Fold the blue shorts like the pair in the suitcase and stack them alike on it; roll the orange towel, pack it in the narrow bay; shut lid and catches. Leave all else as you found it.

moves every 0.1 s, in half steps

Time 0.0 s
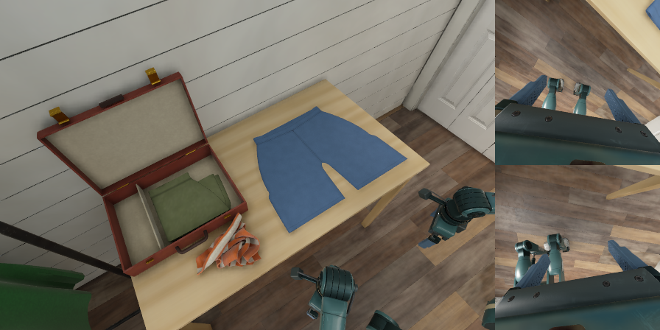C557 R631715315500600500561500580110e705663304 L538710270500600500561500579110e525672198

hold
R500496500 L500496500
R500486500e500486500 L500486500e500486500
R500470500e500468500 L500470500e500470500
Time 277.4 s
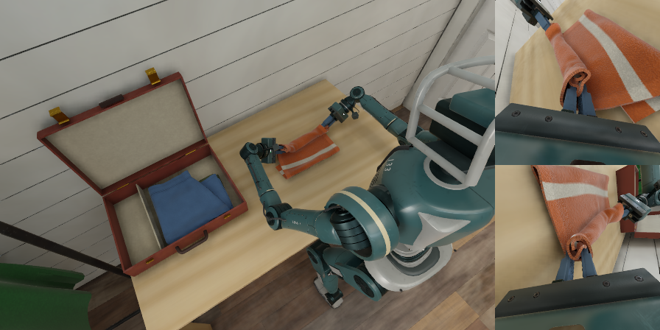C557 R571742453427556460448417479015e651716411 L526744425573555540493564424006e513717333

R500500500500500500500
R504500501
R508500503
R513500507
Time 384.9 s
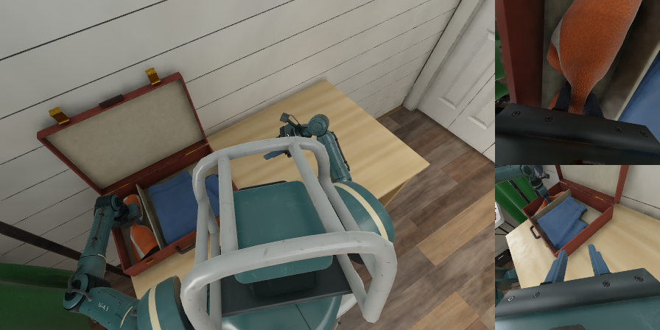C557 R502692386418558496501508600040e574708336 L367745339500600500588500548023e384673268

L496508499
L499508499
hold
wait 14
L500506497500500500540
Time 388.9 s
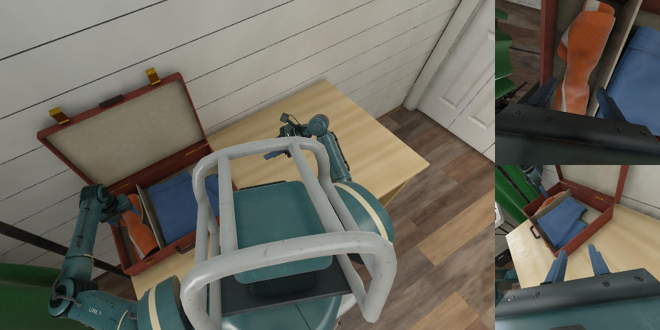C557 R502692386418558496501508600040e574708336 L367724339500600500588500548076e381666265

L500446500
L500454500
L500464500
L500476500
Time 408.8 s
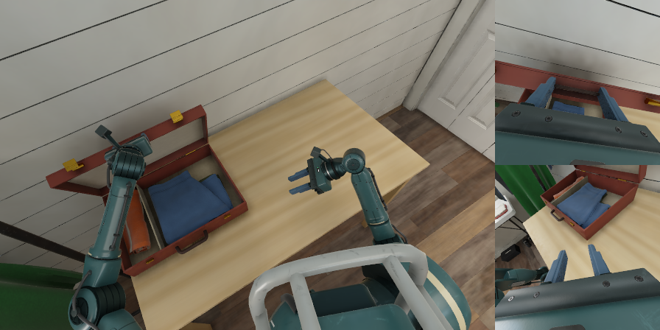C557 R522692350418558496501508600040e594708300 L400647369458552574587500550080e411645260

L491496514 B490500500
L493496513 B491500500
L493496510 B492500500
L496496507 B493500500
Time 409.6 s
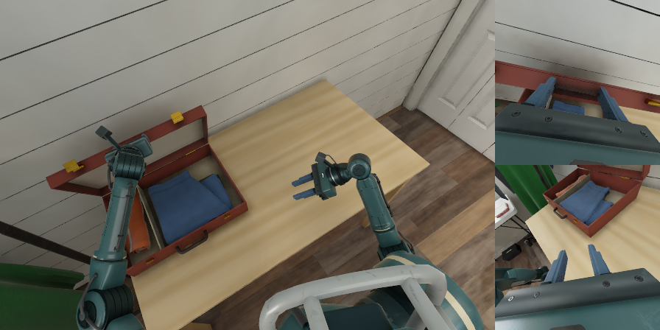C557 R525692345418558496501508600040e596708295 L400647369458552574587500550080e417644258

hold
hold
L500496497
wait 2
R494502497500508497497 L506504489500500500500
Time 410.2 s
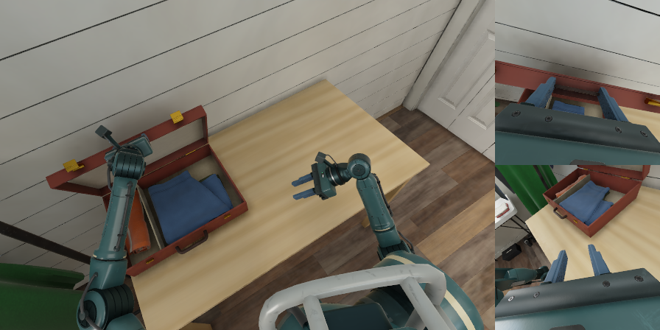C557 R525692345419558496501508600040e596708295 L400647369458552574587500550080e417643258

R487504493497514494500 L512510478
R482504490496518493497 L516514471
R479506490497518491495 L518516469
R478508488499518493500 L518518466499500499500
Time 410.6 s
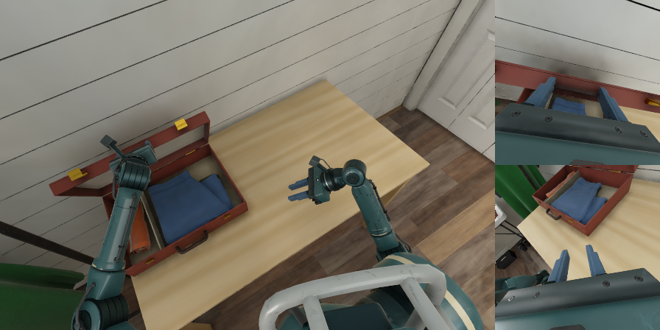C557 R521694343422563505515510598032e595709294 L404650363457551575587500550080e413647254

R476508487499518493497 L519522465
R475508485497518491500 L520524464
R472508485497518491500 L522526462
R471510484496518493500 L521530461
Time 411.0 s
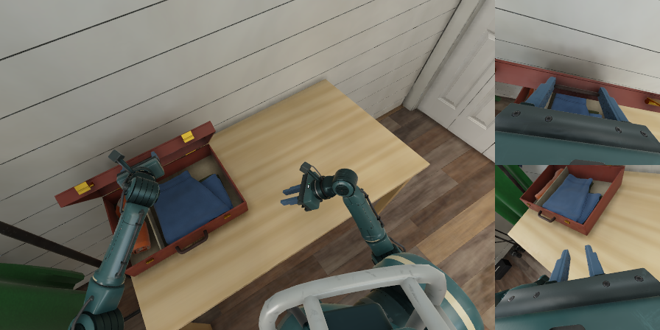C557 R515696341427567514528510595029e592711292 L408655356457551575587500550080e410651248

R469510482497518494495 L521532461499502499500
R469510482499518493500 L522534459e485514470
R466510482497518491497 L522536459e485514467
R466510482497518491500 L521540461499500499500e489518472
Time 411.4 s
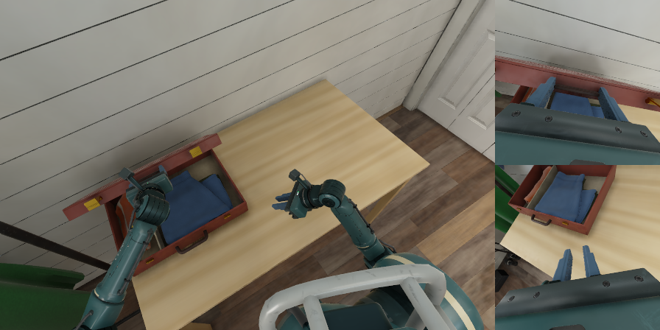C557 R508698337433571522541511590021e587712291 L413662348457550575587500550080e407655242

R466510480497518491497 L521542461e489520469
R466510480497518491500 L519544462
R466510480499518493500 L519544465499502499500
R468510481497518494500 L519546465
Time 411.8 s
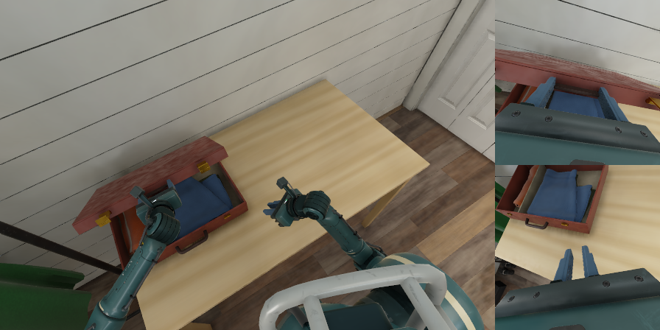C557 R501701333441575530554509584018e580713291 L417671340457550575587500550080e405660235

R468510481496518493495 L518548466500502500500
R468510481497518491500 L516548468
R468510481497518491497 L516550471
R471510481497518491500 L513548473
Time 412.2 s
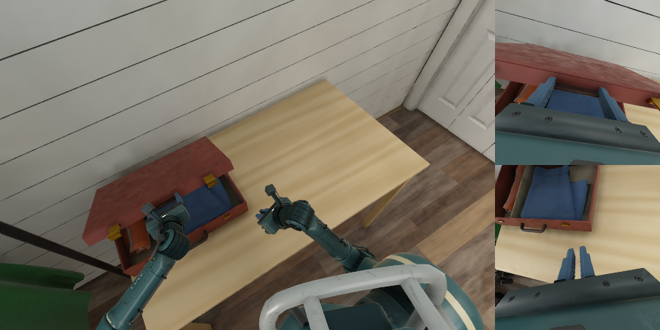C557 R494703329450579535565508575010e571714290 L421681333456549576587500550080e405665230

R472510483497518491500 L512550475
R473510484497518491500 L512548478e499514479
R476508484497518494497 L510546479500500500500e499512482
R478508485497518494500 L507544482
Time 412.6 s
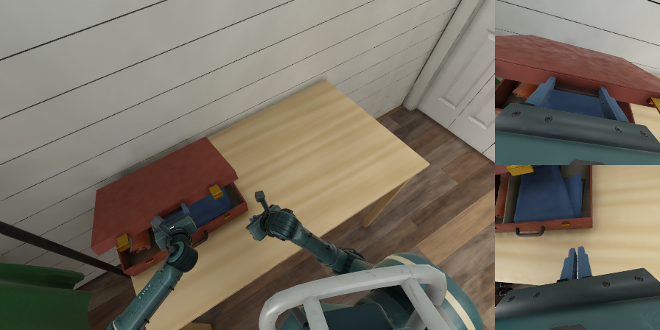C557 R489705326460582540575505566005e563713288 L424691329456548576587500550080e405669226

R480508488497518491500 L507544482
R483506488497518491500 L506540486
R485506490497518491497 L504538487
R487506490496518493500 L503534489
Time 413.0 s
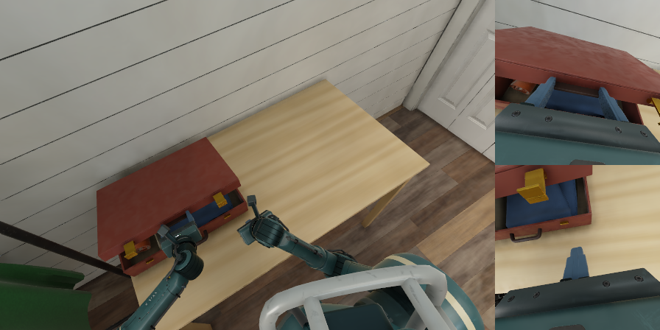C557 R486706324470586543584501555000e555712287 L425699326456548576587500550080e406673223

R490504493496516493500 L503528492
R496502496499510496500 L500518494499502499500
R499500499
hold
hold
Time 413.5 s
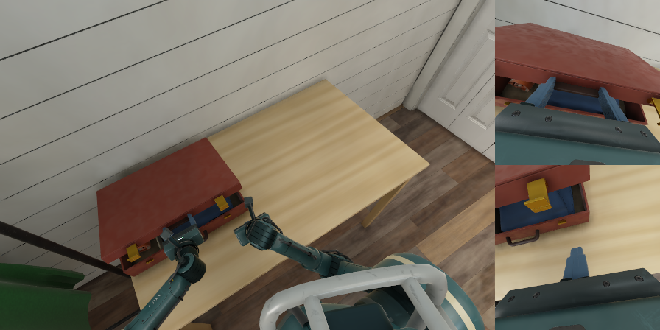C557 R485707323475587543587500550000e551711286 L426702325456548576587500550080e406675222

L500506497
L500514494
L502520493500502500500
L502522493
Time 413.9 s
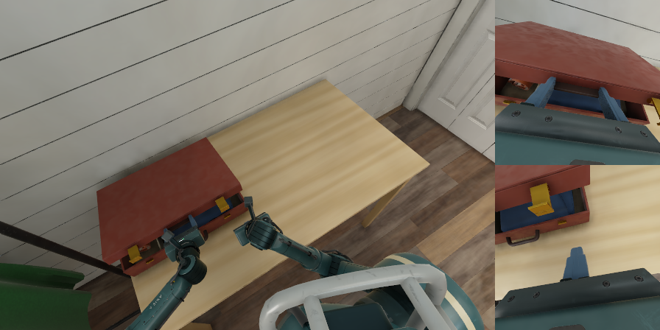C557 R485707323475587543587500550000e551711287 L426704324456547576587500550080e407676221

L503526492
L503528492
L503530492
L503534492e501504496
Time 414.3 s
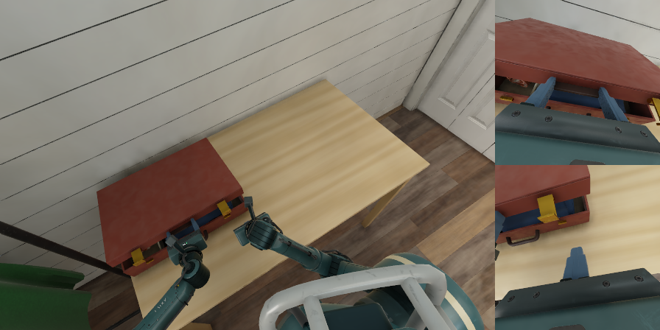C557 R485707323475587543587500550000e551711287 L427710323455545577587500550080e408679220

L503536492497502497500e501504496
L503538492e503506494
L502538493494502497500e503506494
L502536493
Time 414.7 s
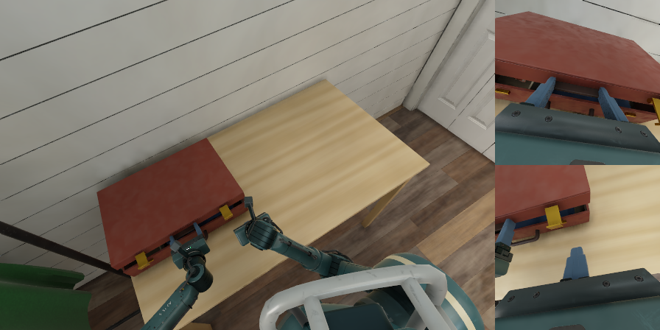C557 R485707323475587543587500550000e551711287 L428716322455544578587500550080e409681219

L500536494
L500536494494502497500
L500532494
L499532496
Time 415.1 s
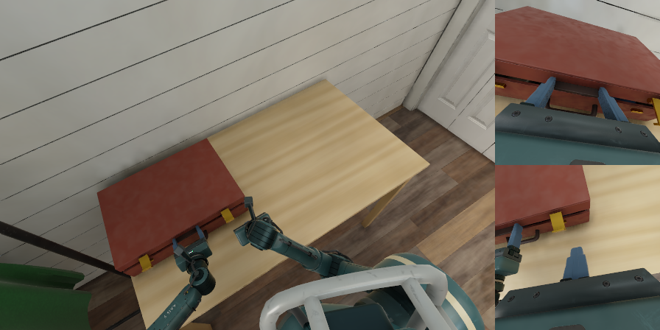C557 R485707323475587543587500550000e551711286 L428722321455543578587500550080e411684218

L500528497
L499522499494502497500
L499514499
hold
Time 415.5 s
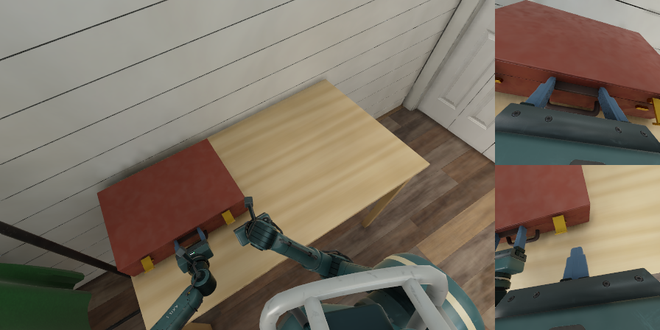C557 R485707323475587543587500550000e551711286 L428726321455543578587500550080e412685218

hold
L499510499494502497518
hold
hold
hold
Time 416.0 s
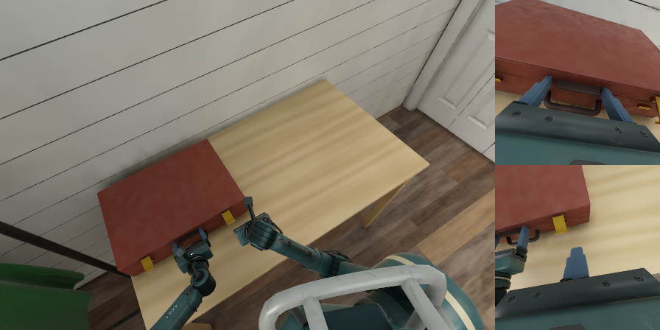C557 R485707323475587543587500550000e551711286 L428727321456545578587500550097e411685217

hold
L500500500500500500500
L500498497499500499500
L503494492494500497500
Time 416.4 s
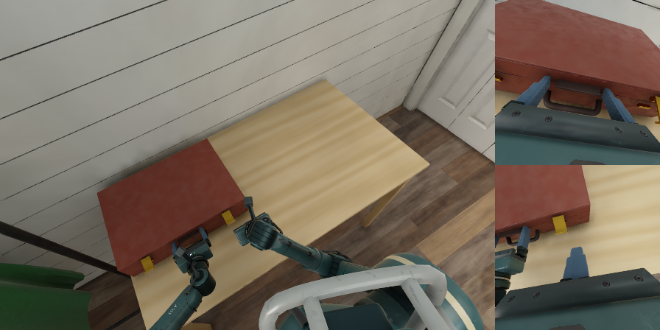C557 R485707323475587543587500550000e551711286 L428727320456546577587500550098e411685217

L509486483490500496500
L515478475490500496500
L515474472492500494500e485478493
L512474472492500494500
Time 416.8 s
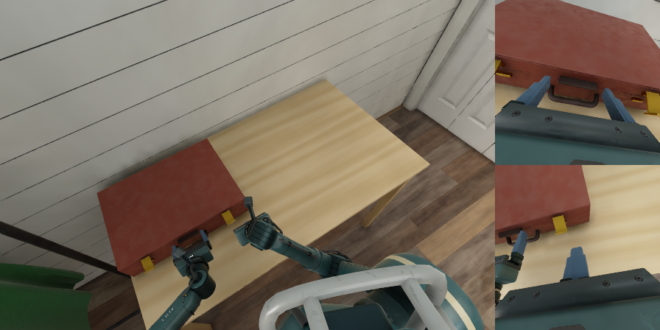C557 R485707323475587543587500550000e551711286 L430723316458552574587500549098e409682216

L506476475489500494481
L498478474487500493500
R499500501 L485480473487500493463
R497502500 L471480467487500493500
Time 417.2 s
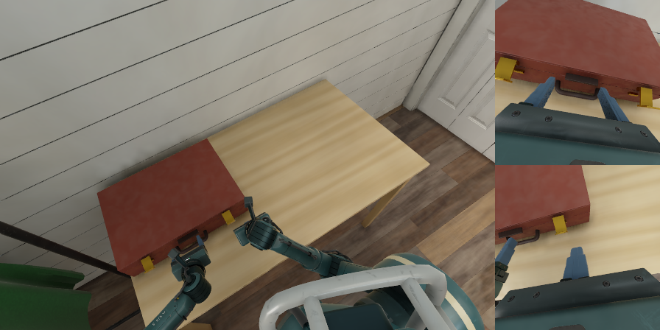C557 R485707323475587543587500550000e551711287 L430718310461560569587500549078e406677213

R494504503 L461478463486500491462
R491508503 L454478458486500491500
R487508504 L450482457487500493460
R486510505 L448486458487500493500
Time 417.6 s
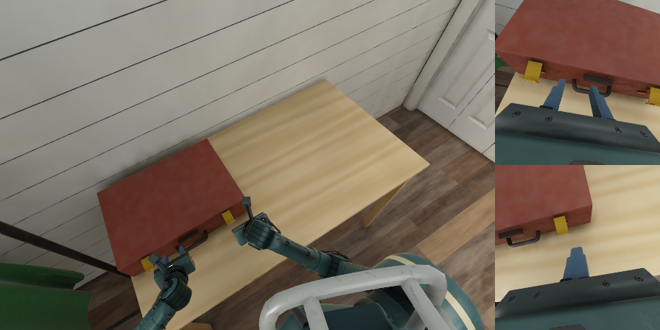C557 R483708324475587543587500550000e551711286 L421714301464569563587500549042e401667203

R484512507 L451488464487500493460
R481514507 L457490470487498493500
R479514507 L462498472487498493500
R479514507 L466504480489500494500
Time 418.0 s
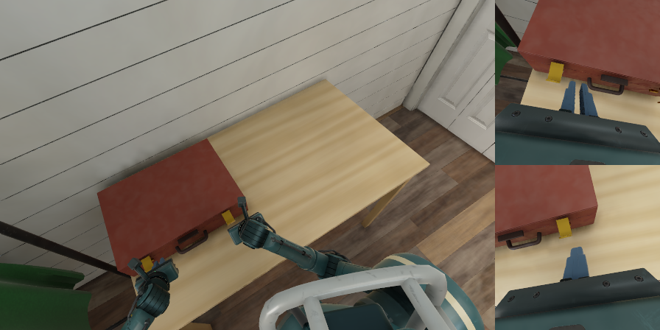C557 R479711325475587543587500550000e549710286 L412712295468576556587500550006e400660195

R479516507 L469508485490500496500
R479516507 L473510487492500494500
R480514508 L473514487492500494500
R480512508 L473516490493500496500
